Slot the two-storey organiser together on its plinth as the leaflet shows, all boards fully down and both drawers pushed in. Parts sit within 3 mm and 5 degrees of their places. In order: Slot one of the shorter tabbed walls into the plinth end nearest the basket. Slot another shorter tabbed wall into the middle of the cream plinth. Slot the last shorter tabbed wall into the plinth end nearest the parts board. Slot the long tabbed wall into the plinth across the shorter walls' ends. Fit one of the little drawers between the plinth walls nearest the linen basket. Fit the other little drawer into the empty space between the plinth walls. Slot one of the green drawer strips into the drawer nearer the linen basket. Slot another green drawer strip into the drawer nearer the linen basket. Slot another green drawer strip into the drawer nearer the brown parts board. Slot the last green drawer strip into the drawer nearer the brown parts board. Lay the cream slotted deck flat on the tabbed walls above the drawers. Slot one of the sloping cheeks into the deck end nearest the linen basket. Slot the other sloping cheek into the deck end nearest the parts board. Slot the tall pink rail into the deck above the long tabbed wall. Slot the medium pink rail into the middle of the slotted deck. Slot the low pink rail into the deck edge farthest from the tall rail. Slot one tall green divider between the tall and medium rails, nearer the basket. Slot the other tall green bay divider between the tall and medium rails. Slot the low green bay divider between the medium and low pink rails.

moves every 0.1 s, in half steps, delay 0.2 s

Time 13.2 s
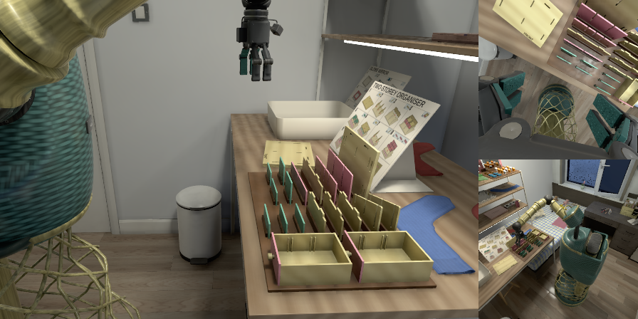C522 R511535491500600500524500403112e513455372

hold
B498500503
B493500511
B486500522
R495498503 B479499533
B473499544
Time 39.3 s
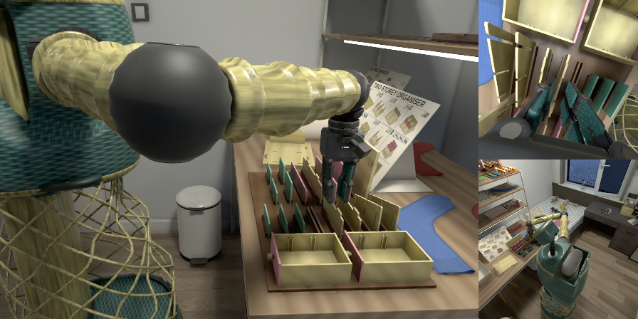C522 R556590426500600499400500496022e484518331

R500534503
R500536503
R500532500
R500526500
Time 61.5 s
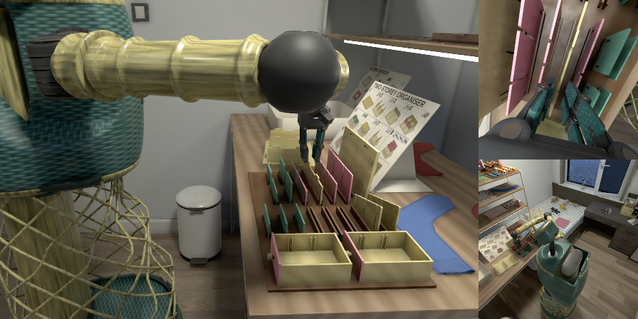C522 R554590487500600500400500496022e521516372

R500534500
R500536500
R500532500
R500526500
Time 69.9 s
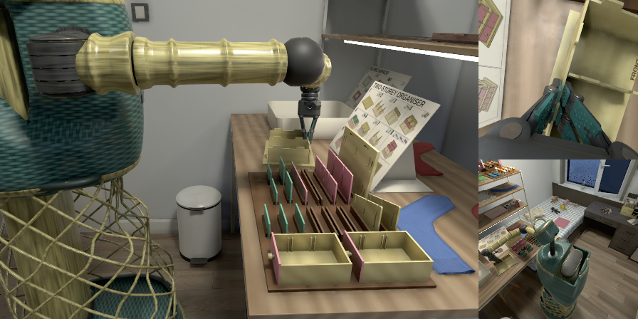C522 R566603559497597476401500513003e537521459

hold
hold
hold
R500500500500500500516
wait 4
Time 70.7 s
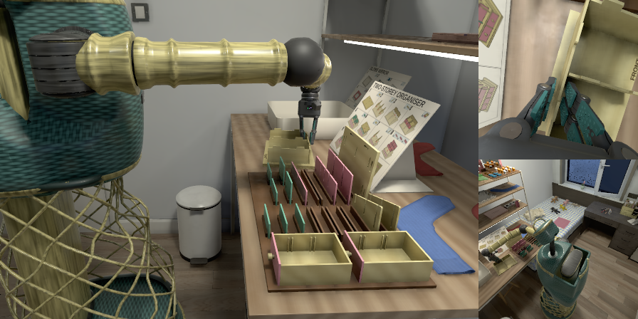C522 R566603559497597476401500513022e537521459

R500486500
R499470502
R497452500
R497444497
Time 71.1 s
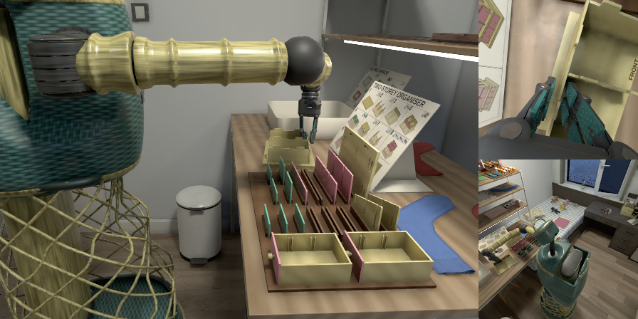C522 R566600559497597476401500513022e537519459

R493450477
R488460449
R481476422503498500500
R476486406506496499500
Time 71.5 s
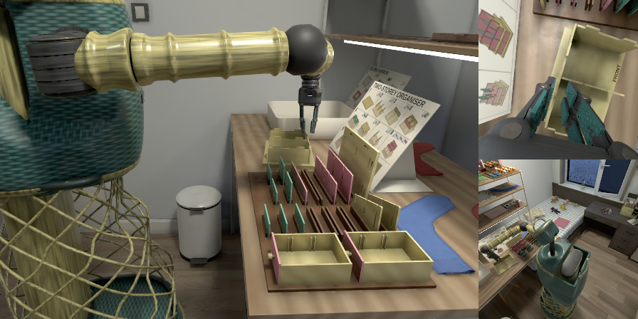C522 R565590556497597476401500513022e537514456

R472494398504496501500e502494383
R471498396503496503500e496498384
R472500398503498503500e491498387
R472500398504498501500e487502389
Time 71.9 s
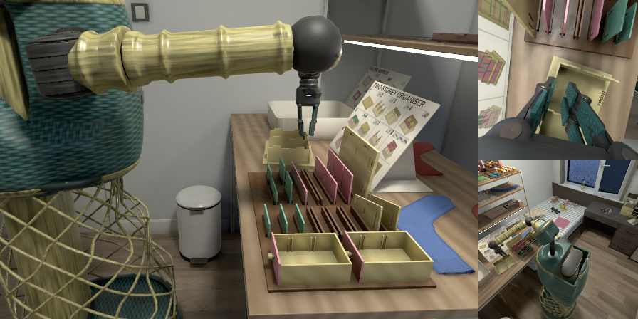C522 R559587535499598480401501510022e538510433

R474500396
R474502396502498501500
R472504398503498503500
R472500398504498501500e465506391
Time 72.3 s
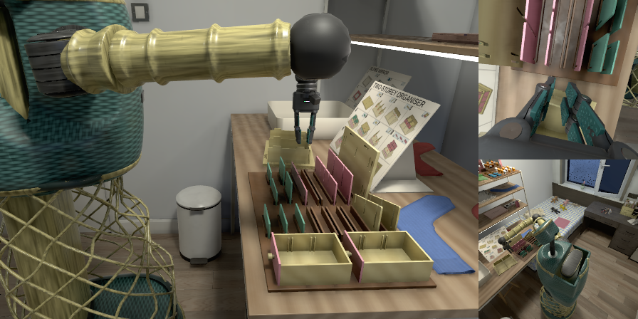C522 R552587510499599483400501508022e533509402

R472500395503496500500e459508392
R471500396502496501500
R474500399503498503500
R474500399504498501500
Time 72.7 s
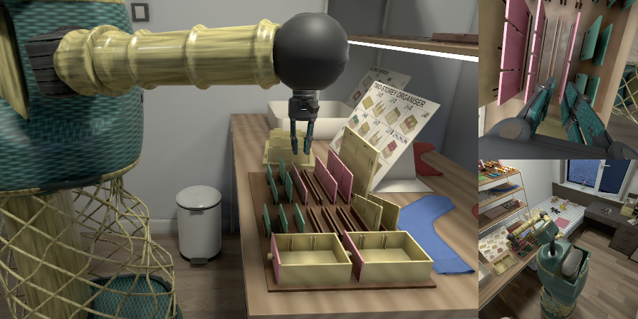C522 R547587490500599486400501506022e527510384

R472502398503498500500e435508399
R471500396502498501500e430512402
R472500398502496501500e423510401
R474498399503496500500e418510408
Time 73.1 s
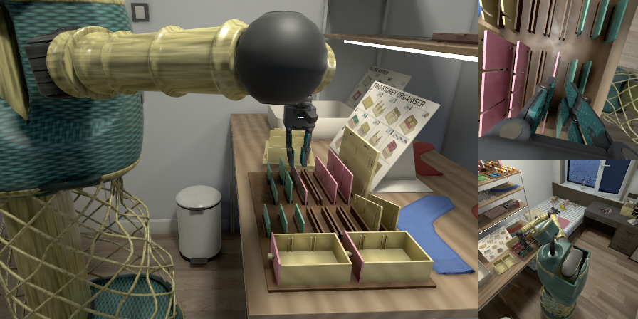C522 R540588467500599489400500504022e513511361

R472500398503498500500e409508408
R472500398503498503500e406512416
R474498399503498503500e401516419
R474500399502498501500e397516424
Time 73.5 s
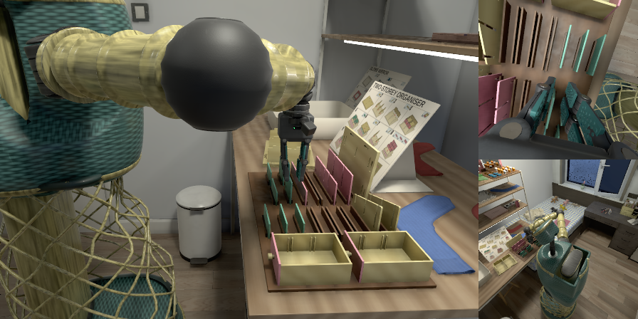C522 R533587442500600492400500501022e489514335

R472500398503498500500
R471498399503496500500
R471498399503496500500
R471502399502498501500
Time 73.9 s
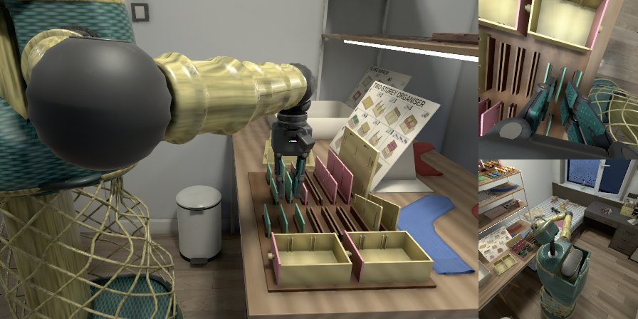C522 R528587422500600495400500500022e471517323

R473504400502498501500
R474506402504496501500
R477514417
R482524439500498500500
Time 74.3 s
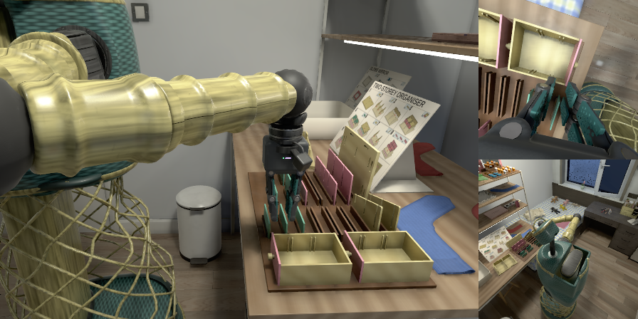C522 R521588396500600499400500497022e438522310

R492528468
R498530490
R500520500500500500500
hold
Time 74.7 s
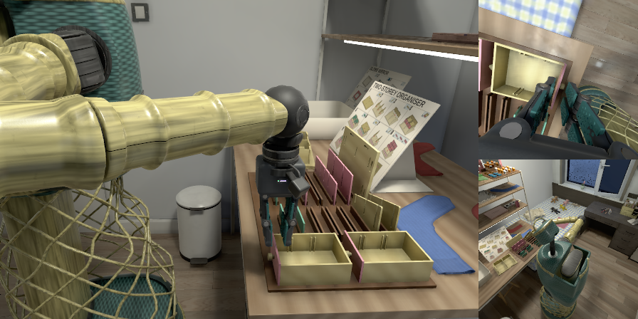C522 R519594388500600499400500496022e429524309

hold
hold
hold
hold
hold
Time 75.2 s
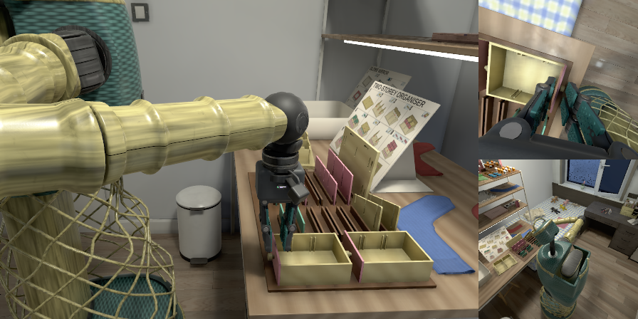C522 R519595388500600500400500496022e429524309

R500498503
hold
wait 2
R502510501e502514501
R502522501
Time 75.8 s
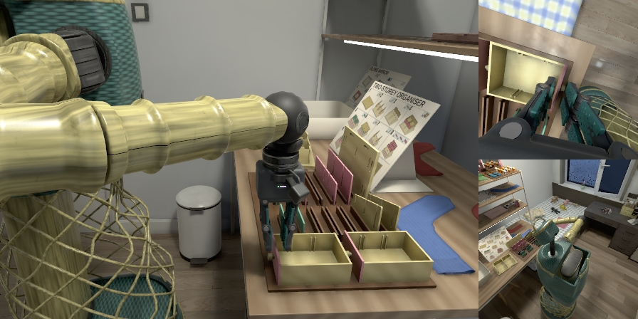C522 R519595388500600499400500496022e429524309

R502526501
R499522502
R497514503
hold
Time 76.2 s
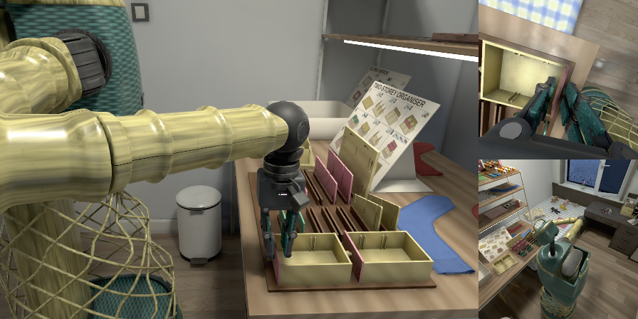C522 R519599388500600499400500496022e430526309

hold
R500498500500500500478
hold
hold
hold
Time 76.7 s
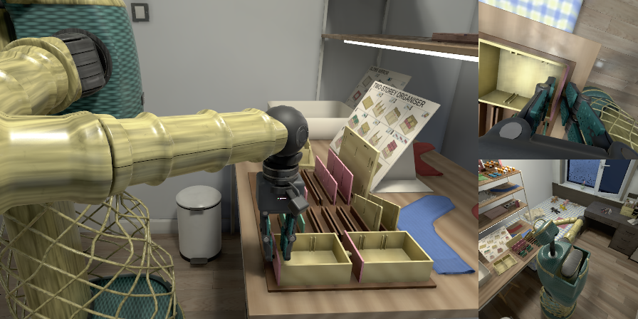C522 R519601388500600500400500496018e430526309

hold
hold
R499480502
R501460506
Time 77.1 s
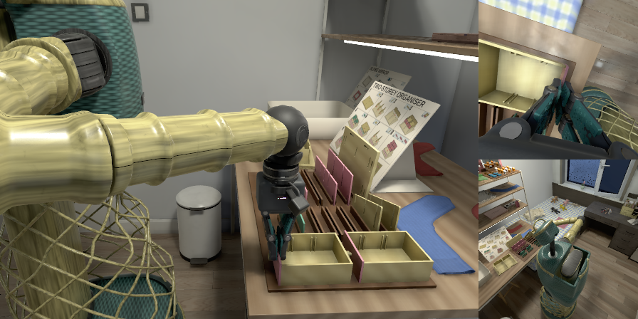C522 R519601388500600499400500496003e430526309

R500442526500502500500
R502432548
R505440576500502500500
R507458596500504500500
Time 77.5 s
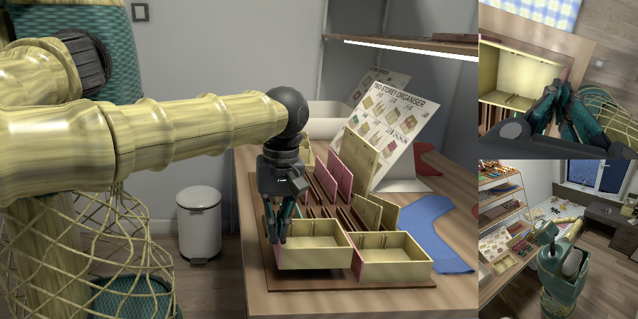C522 R519591392500600500400500497003e431525309

R508472604500504500500
R507482609
R506488610500502500500e610476545
R506490610500504500500e607482549
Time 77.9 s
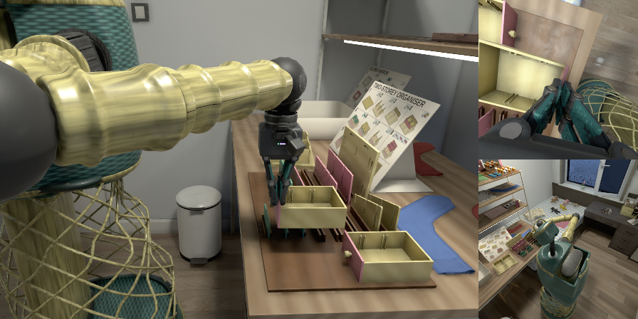C522 R521583412500600499400500499003e449520313

R506492610
R507492609503502500500
R509492610
R507492609501504498500
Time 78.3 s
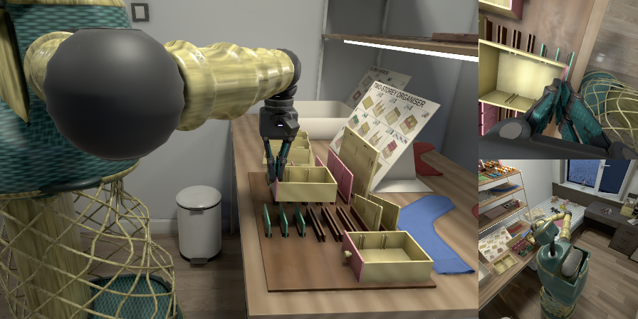C522 R522581436499600498400499501003e473515325

R507492609e596482585
R507490609e588484585
R507492609503502500500e584484594
R507492609503504500500e577484593
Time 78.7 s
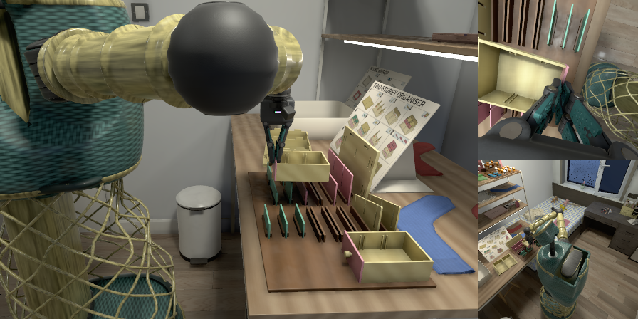C522 R524579460500600498400500503003e496509342

R507492609e571486596
R507490609500502500500e567486601
R507490609e562490604
R507492609501502498500
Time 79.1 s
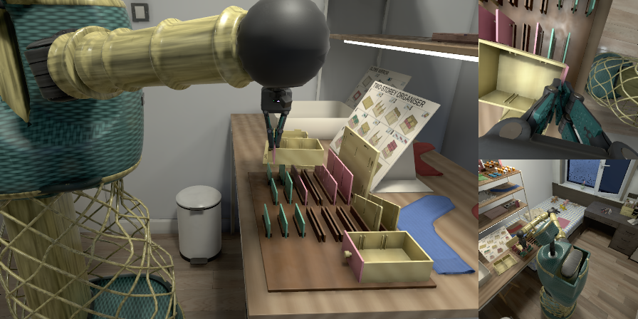C522 R526577487499600499400499505003e518505369

R505492607501504498500
R505490607
R507490609503502500500e535494603
R508492607e531502602
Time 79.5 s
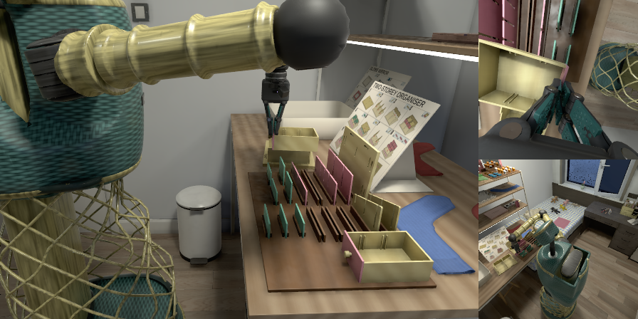C522 R528576508499600498400499507003e527503387

R507492606501502498500e526502604
R508492607501504498500
R507492609
R507492609501502498500
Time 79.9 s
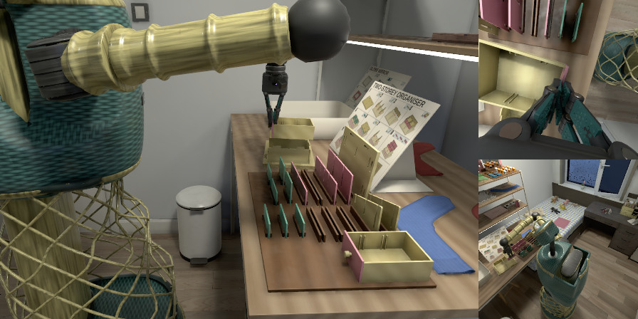C522 R530574532499600499400499509003e534502410

R508496607501504498500
R508500602501504498500e502506599
R506508585e500514580
R506516562
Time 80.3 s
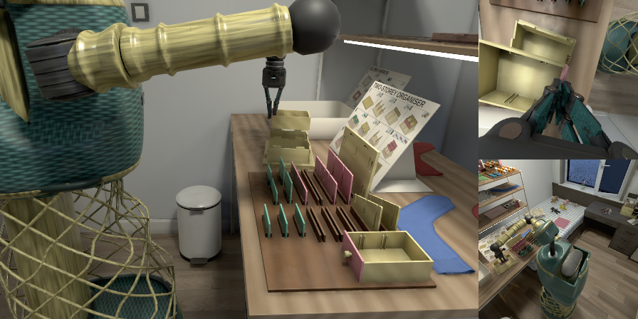C522 R531573559498600498401499512003e537501440

R505522532
R502528507
R503530497
R503526497
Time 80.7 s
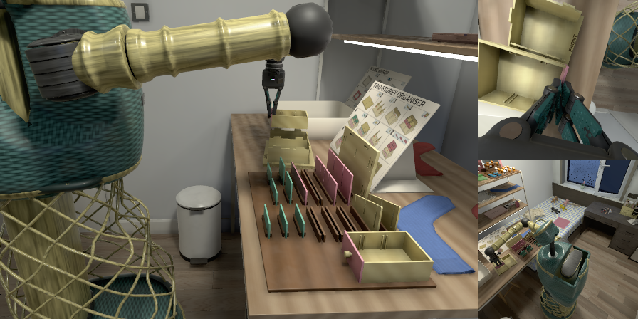C522 R532577568499600499401499512003e537504449

R500514500
hold
hold
hold
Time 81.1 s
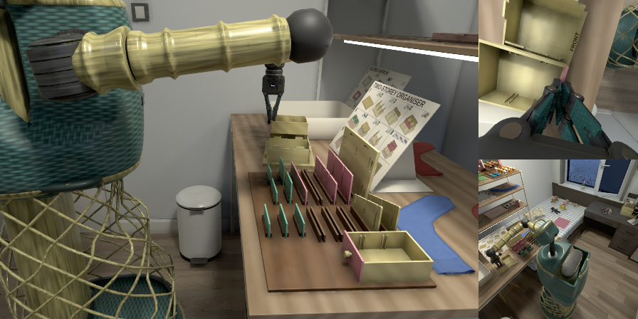C522 R532582568499600499401499512003e537506449

hold
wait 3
R500500497
hold
hold
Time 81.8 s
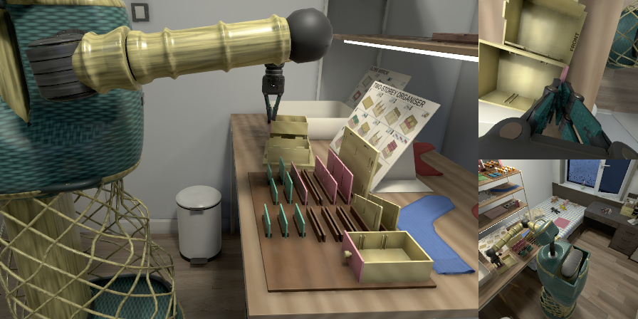C522 R532582567499600499401499512003e537506449

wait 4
R500504500500502497500
R500508500
R498512499
R500514500
